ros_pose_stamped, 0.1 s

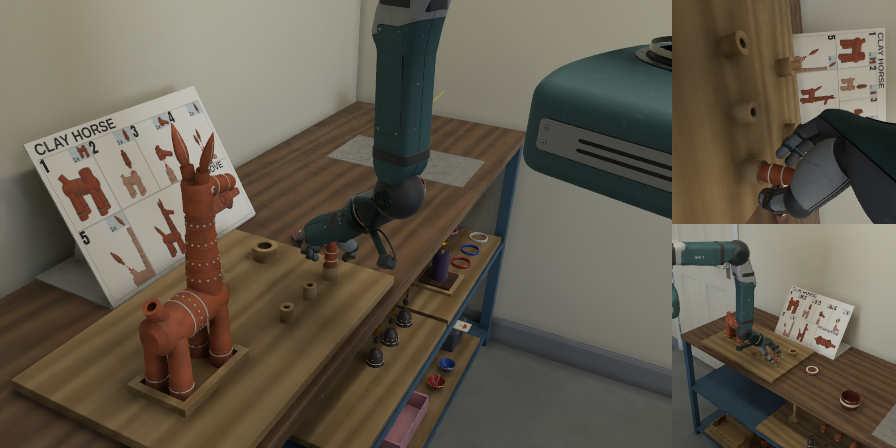R 580 -2 70, 36 -45 -82, 78 63 0, 40, tips 15 19 124, 21 74 125, 4 75 125. Base. Camera -148 679 648, 64 -61 -46, -67 -74 4
pose: {position: {x: 0.5801, y: -0.0018, z: 0.0699}, orientation: {x: 0.410, y: 0.861, z: -0.131, w: 0.272}}
gripper: {position: 0.0398}
thumb: {thumb_x: 0.0151, thumb_y: 0.0194, thumb_z: 0.1240}
index: {index_x: 0.0207, index_y: 0.0738, index_z: 0.1250}
middle: {middle_x: 0.0039, middle_y: 0.0746, middle_z: 0.1252}
base: {forward: 0.0000, left: 0.0000, turn_left: 0.000}

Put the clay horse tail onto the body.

pose: {position: {x: 0.5799, y: -0.0013, z: 0.0704}, orientation: {x: 0.410, y: 0.860, z: -0.131, w: 0.272}}
gripper: {position: 0.0380}
thumb: {thumb_x: 0.0151, thumb_y: 0.0218, thumb_z: 0.1240}
index: {index_x: 0.0207, index_y: 0.0719, index_z: 0.1250}
middle: {middle_x: 0.0039, middle_y: 0.0721, middle_z: 0.1252}
base: {forward: 0.0001, left: 0.0000, turn_left: 0.000}
